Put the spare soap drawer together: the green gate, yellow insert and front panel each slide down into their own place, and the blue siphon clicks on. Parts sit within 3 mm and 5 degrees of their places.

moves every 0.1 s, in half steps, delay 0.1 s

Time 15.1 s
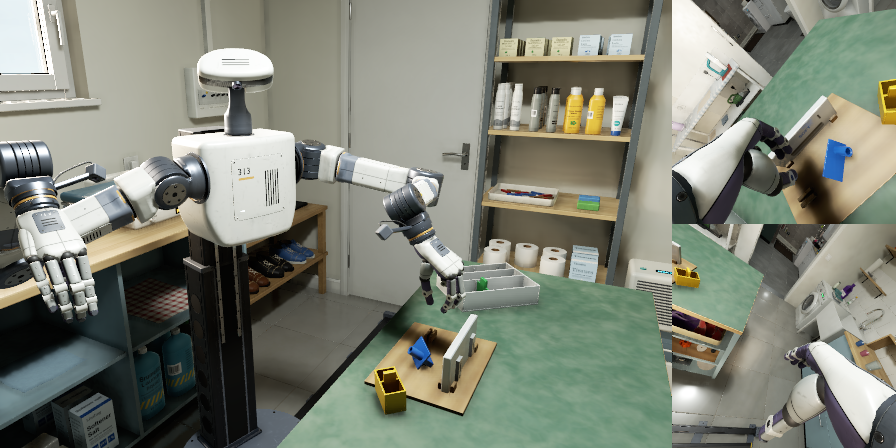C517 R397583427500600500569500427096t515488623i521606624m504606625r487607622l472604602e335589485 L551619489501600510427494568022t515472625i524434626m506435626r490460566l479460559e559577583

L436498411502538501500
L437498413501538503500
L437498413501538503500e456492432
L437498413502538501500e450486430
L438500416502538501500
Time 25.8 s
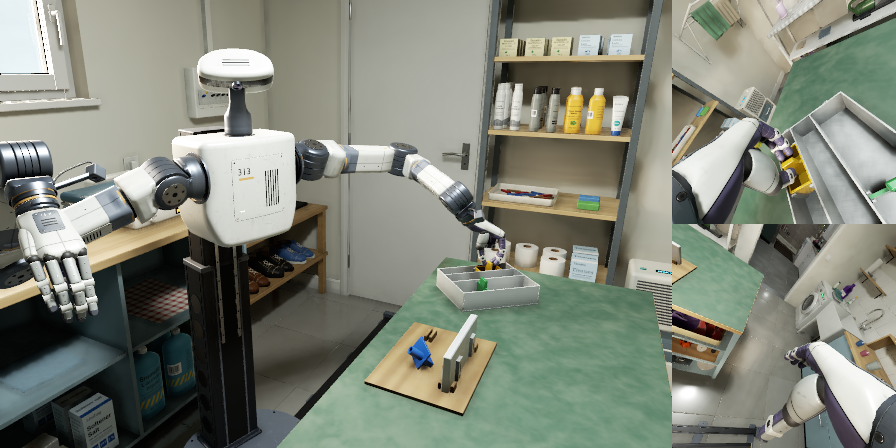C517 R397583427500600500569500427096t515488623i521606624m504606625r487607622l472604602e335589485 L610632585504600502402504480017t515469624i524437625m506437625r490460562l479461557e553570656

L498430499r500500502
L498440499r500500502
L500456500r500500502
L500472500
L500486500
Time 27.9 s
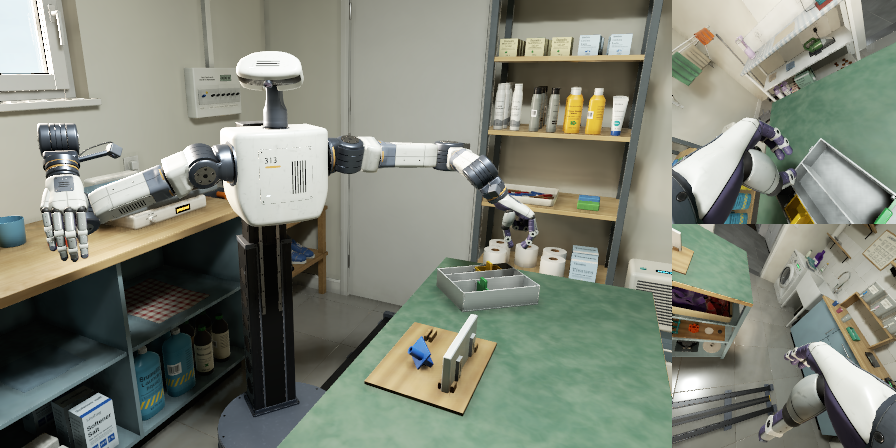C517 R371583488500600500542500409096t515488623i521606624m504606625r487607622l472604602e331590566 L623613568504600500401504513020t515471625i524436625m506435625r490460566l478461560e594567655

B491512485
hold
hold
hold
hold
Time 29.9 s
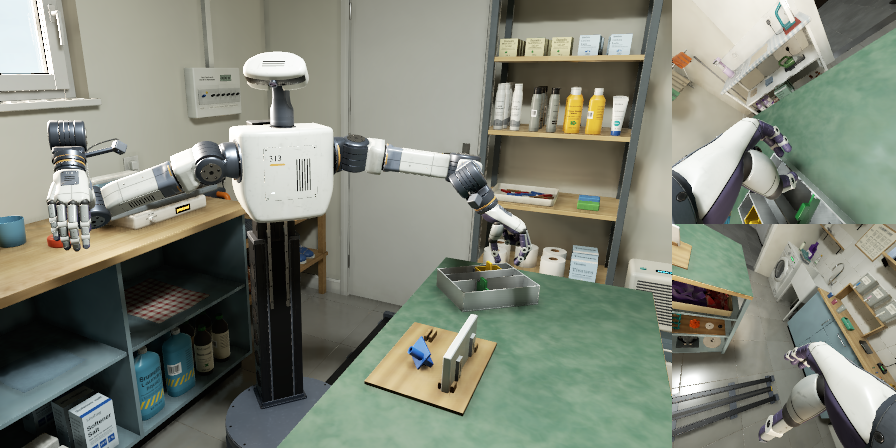C517 R366583503500600500535500406096t515488623i521606624m504606625r487607622l472604602e331589580 L605613538503600500404503529030t515476625i524431625m506431626r490460566l478461560e598573627

L437504411499510502500
L437502411500510500500
L439502412500510500500
L440502410499510502500
L440502410499508502500
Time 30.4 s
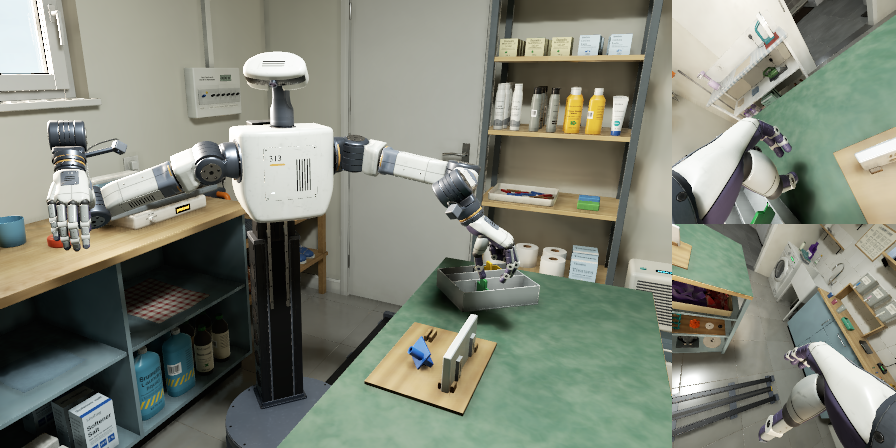C517 R366583503500600500535500406096t515488623i521606624m504606625r487607622l472604602e331589580 L590614517502600500407502537030t515476625i524431625m506431626r490460566l478461560e590576603

L439502412498508499500e447496423
L437502411498510499500e442492425
L439500414499510502500e436490428
L442504417499510502500e433492433
L453510429500508500500
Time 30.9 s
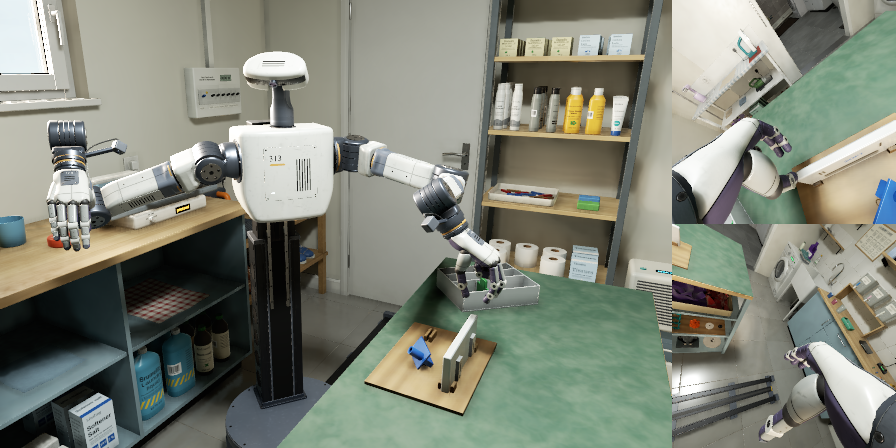C517 R366583503500600500535500406096t515488623i521606624m504606625r487607622l472604602e331589580 L571614490501600500411500546030t515476625i524431625m506431626r490460566l478461560e574574581

L463520444498506499500
L475530465
L488536484500502500500
L496528492
L499518497
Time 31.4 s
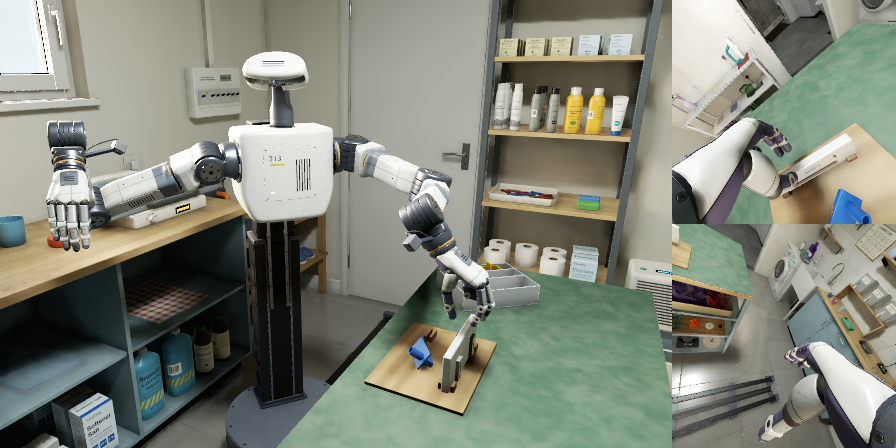C517 R365583502500600500535500406096t515488623i521606624m504606625r487607622l472604602e331589580 L563619477500600500413500550030t515476625i524431625m506431626r490460566l478461560e561576571

L500510500
hold
hold
L502514501497500501500
L504528501497500503500
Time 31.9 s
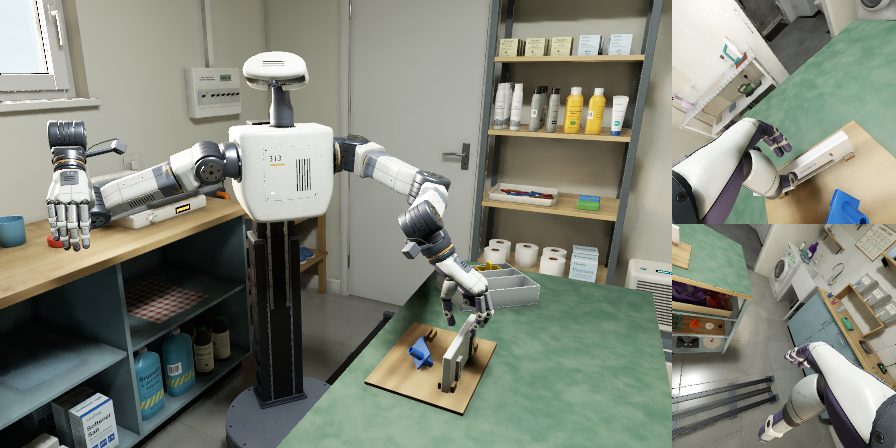C517 R365583503500600500535500406096t515488623i521606624m504606625r487607622l472604602e331589580 L562623477500600500414500550030t515476625i524431625m506431626r490460566l478461560e561577571

L504534501
L500528500t500493500i500504500m500505500
L498522499
L498514499i500505500m500506500
Lt500495500i500505500m500506500
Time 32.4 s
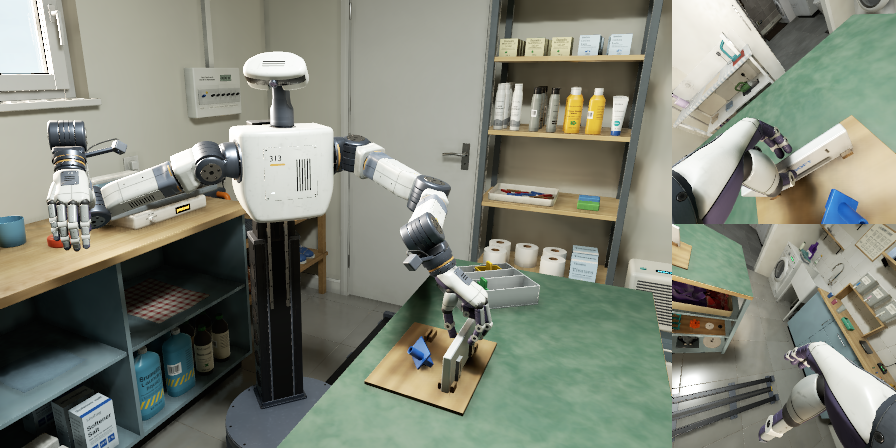C517 R366583503500600500535500406096t515488623i521606624m504606625r487607622l472604602e331589580 L563630477499600499414500550022t515471625i524434625m506434626r490460566l478461560e561581572

Lt500495500i500505500m500506500
Lt500495500i500505500m500506500
Lt500500499i500505500m500501499
Lt501495498i500501499m500502498
Lt501490497i499502499m500504498r500500498l501499498
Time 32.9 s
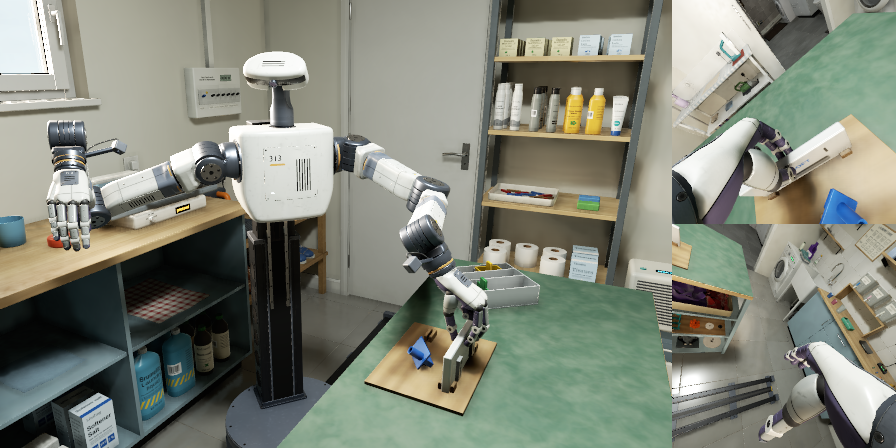C517 R365583503500600500535500406096t515488623i521606624m504606625r487607622l472604602e331589580 L563631477499600499414500550013t515468625i524440626m506440626r490460566l478461560e561581572

L500496500t501485496i499503498m500506498r500500497
L500472500t501487497i499505499l501499497
L500446500500502500500i499505498r500500497
L500428500500514500500t501489497m499507497r500500497l500500498e520460504
L501424503500526500500l500500498
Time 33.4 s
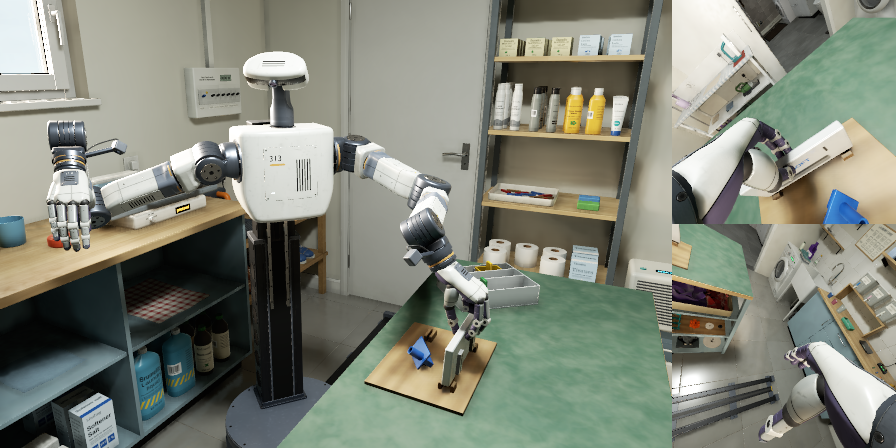C517 R366583502500600500535500406096t515488623i521606624m504606625r487607622l472604602e331589580 L563627477499600499414500550012t515466625i524439625m507439626r490460563l479460557e561579572

L509434511500534500500r500500497l500500498
L518452522499538502500
L530474539500538500500r500499497l500499498
L538490552500538500500
L544500560502538501500
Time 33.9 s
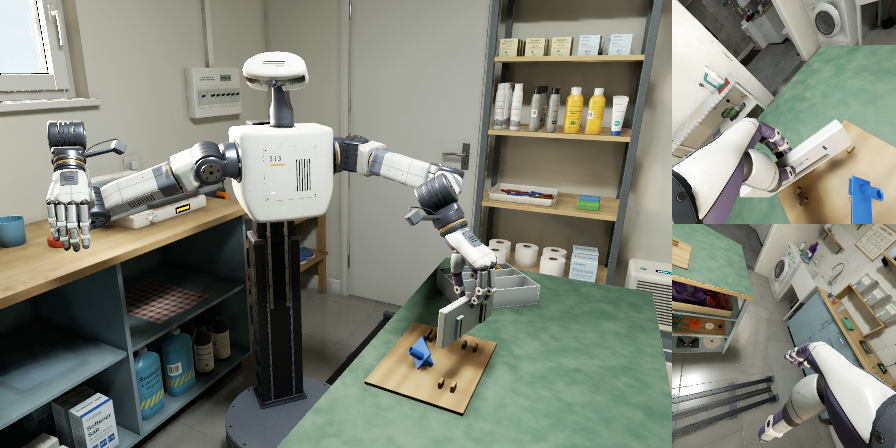C517 R365583502500600500535500406096t515488623i521606624m504606625r487607622l472604602e331589580 L566611481499600499433500574012t515466625i524439625m506440626r490460559l478460554e573573580

L544500560501538503500r500499498l500499498
L544500560499540502500
L545500558500540500500
L543498557500538500500r499498499e539498571
L543500557500538500500e534496571
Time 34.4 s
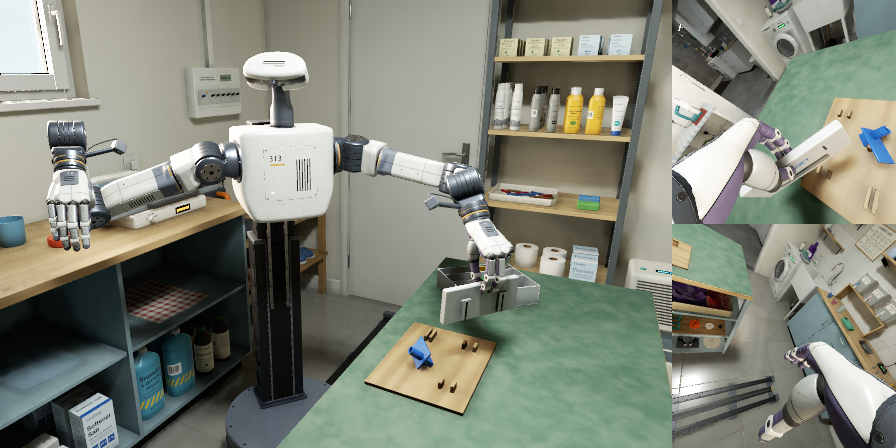C517 R366583503500600500535500406096t515488623i521606624m504606625r487607622l472604602e331590580 L578611497499600500464500593012t515466625i524439625m506440626r490458556l478458551e588575601

L545500558500538500500e529496568
L543500557502538501500e523496562
L543500557502538501500
L544500560500538500500
L544500560500538500500
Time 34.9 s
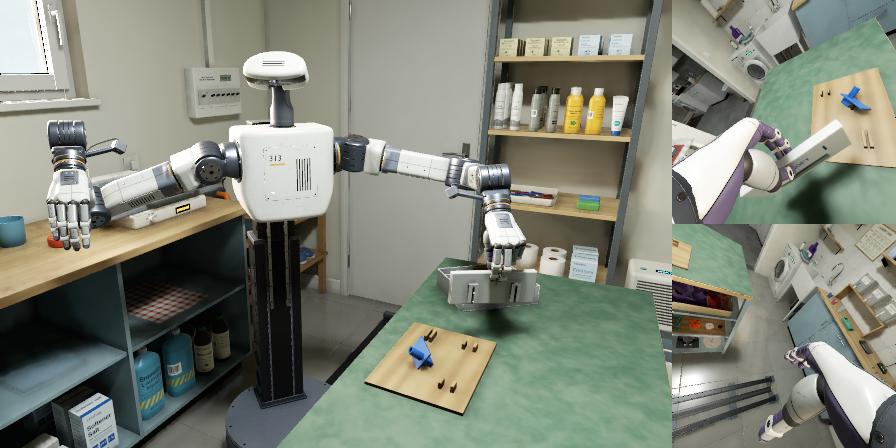C517 R366583503500600500535500406096t515488623i521606624m504606625r487607622l472604602e331589580 L589611513499600501499499600012t515466625i524439625m506440626r489457555l478458551e596574618

L543498557500538500500
L543498557502540501500
L543500557502540501500
L545500558500538500500
L545500558500538500500
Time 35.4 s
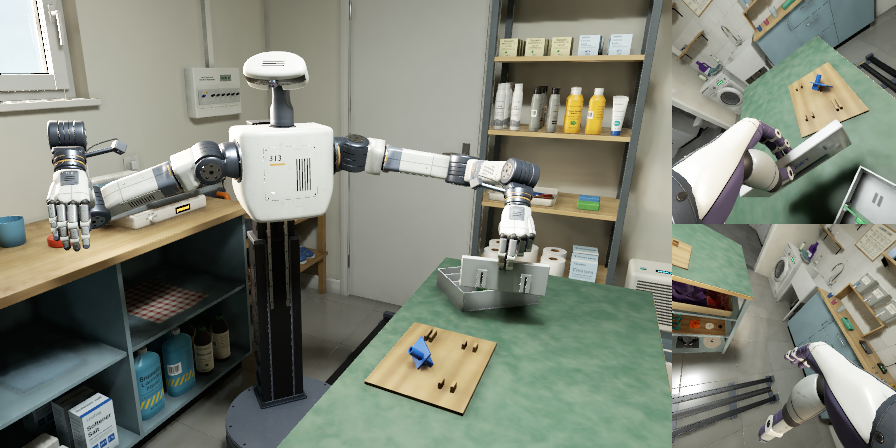C517 R366583503500600500535500406096t515488623i521606624m504606625r487607622l472604602e331589580 L601610529499600501534499594012t515466625i524439625m506440626r489457555l478458551e598574629

L544500560500540500500t500489497
L543500557500540500500
L543500557502538501500
L543500557502538501500
L544500560501538498500
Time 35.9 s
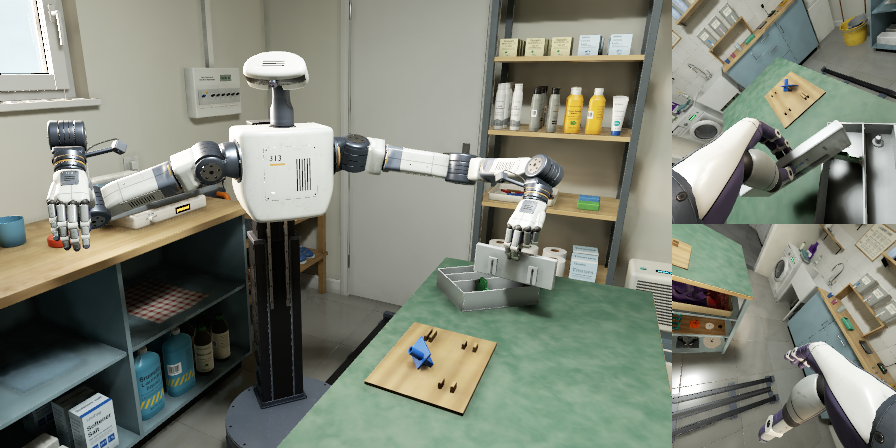C517 R366583503500600500535500406096t515488623i521606624m504606625r487607622l472604602e331589580 L613611545499600501564500576012t515466625i523439625m506440626r489457555l478458551e598574633

L542500559501540498500
L542500559502540501500
L543500557502538501500
L544500555501538498500
L544500555501538498500
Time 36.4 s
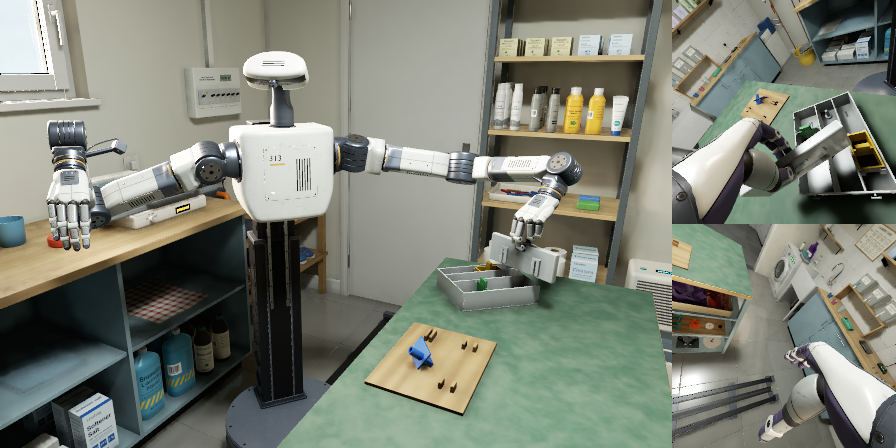C517 R366583503500600500535500406096t515488623i521606624m504606625r487607622l472604602e331589580 L625611561499600502587500549012t515466625i523439625m506440626r489457555l478458551e598573630

L538502552503534499500e498484474
L533506544503530499500e497482476
L524520530503522499500e495490482
L515534519500514500500
L507532511500506500500
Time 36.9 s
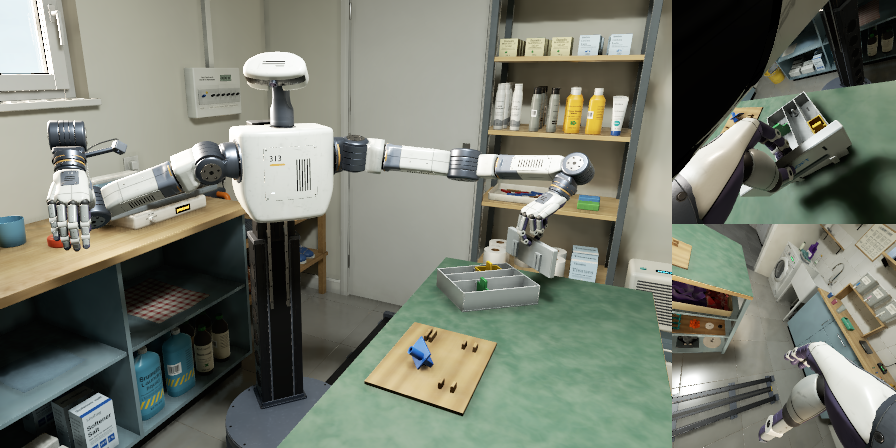C517 R366583503500600500535500406096t515488623i521606624m504606625r487607622l472604602e331589580 L634613573500600502598499522012t515466625i523439625m506440626r489457555l478458551e598570624

L503520503
L500510500
hold
hold
hold
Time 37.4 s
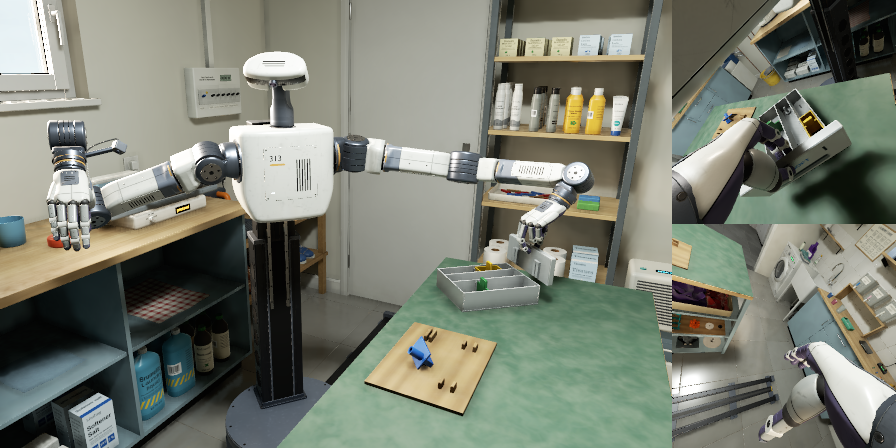C517 R366583503500600500535500406096t515488623i521606624m504606625r487607622l472604602e331589580 L635618574500600502598499519012t515466625i523439625m506440626r489457555l478458551e597571624

L498504499498502499500
L498508499496504499500t499488496m500506498
L498512499
L500512500
L500512500
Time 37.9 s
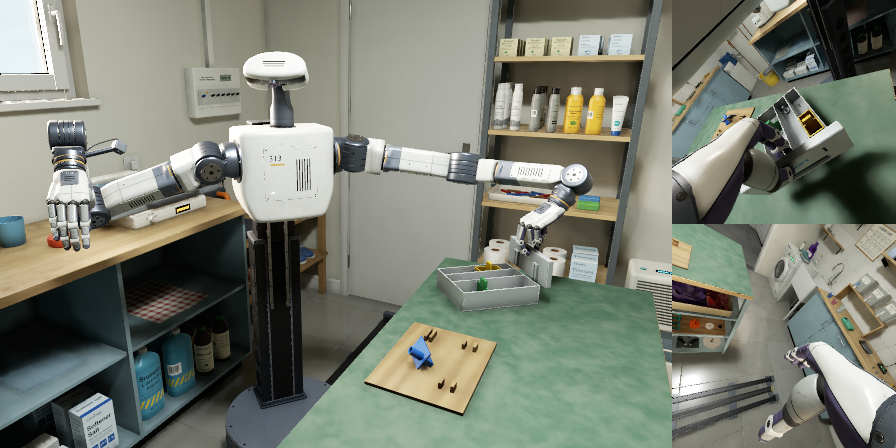C517 R366583503500600500535500406096t515488623i521606624m504606625r487607622l472604602e331589580 L635620574501600500598499517011t514466625i523439625m506439626r489457555l478458551e598572625

L500510500
L500508500
L499506502
L497504501
L500504500t501489496i500504499
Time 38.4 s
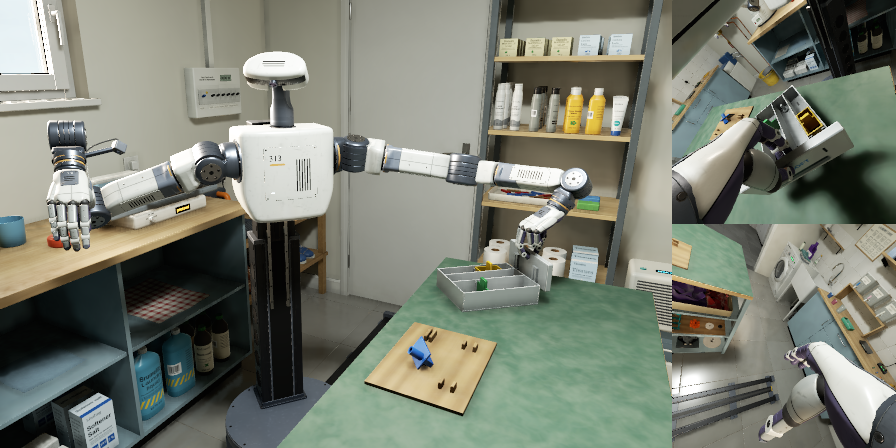C517 R365583503500600500535500406096t515488623i521606624m504606625r487607622l472604602e331589580 L635622574501600500598499518011t514466624i523440625m506439626r489457555l478458551e597573625

hold
hold
hold
L499500502
L499498502
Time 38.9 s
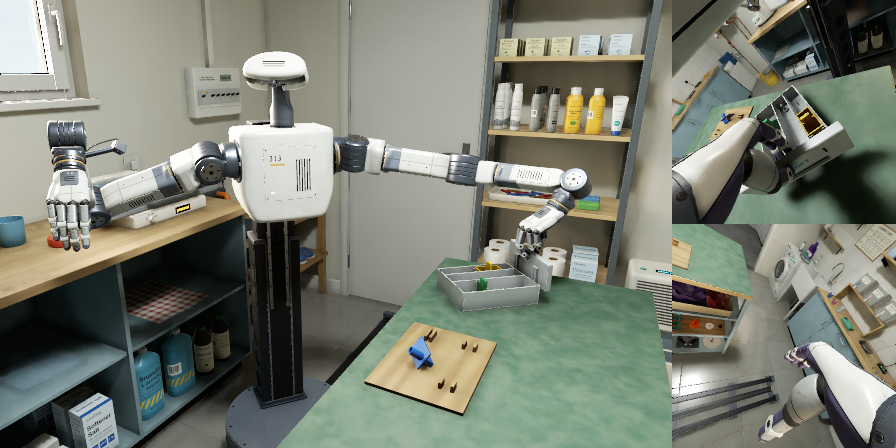C517 R365583503500600500535500406096t515488623i521606624m504606625r487607622l472604602e331589580 L635622574501600500598499518012t514466624i524440625m506440626r489457555l478458551e597573624

L499498502500496500500
L498498499
L498498499500496500500
Lt502489497m499507497
hold
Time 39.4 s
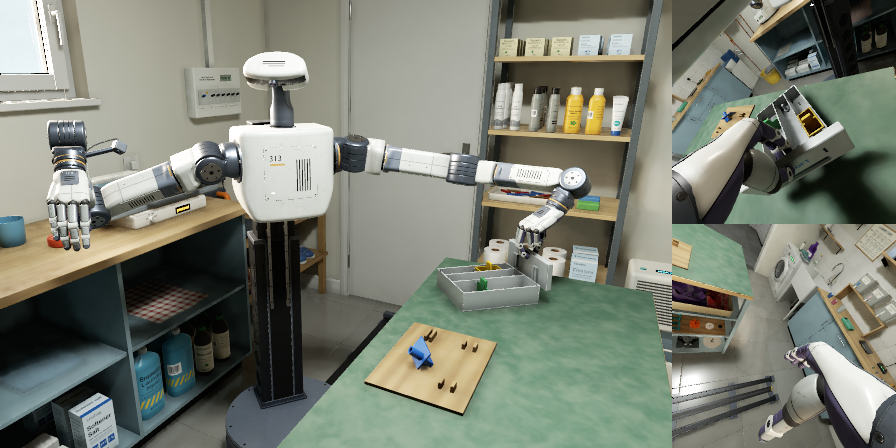C517 R366583503500600500535500406096t515488623i521606624m504606625r487607622l472604602e331589580 L634622574501600500598499520012t514466624i524440625m506439626r489457555l478458551e598573626

hold
L500496500
L500492500
L500490500
L500492500
